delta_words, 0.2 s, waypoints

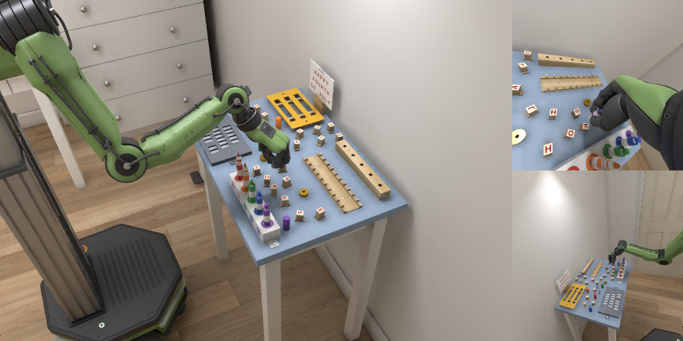R 15 812 892, -1 100 7, 93 4 -37, 5, tips 16 35 124, 24 55 125, 6 55 125, -10 42 57. Base. Camera 927, -3 69 73, 100 4 0

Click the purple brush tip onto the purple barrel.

R left 10 up 14 near 56 tipnear 1 cw 13 tipright 1 close 5t501514495i498493497m500493497r500501499 B500500500
